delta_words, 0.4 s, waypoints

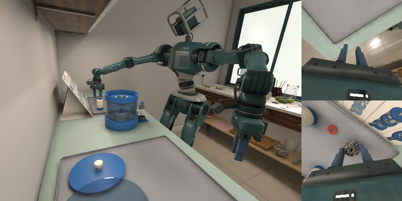R -429 349 1190, 0 100 -1, -95 0 31, 46. L 271 255 368, 0 100 0, 31 0 95, 25. Base. Camera 407, 2 28 96, 100 -6 0

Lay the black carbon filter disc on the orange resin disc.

R right 70 up 87 near 94 ccw 2 close 9 L right 0 B500500500
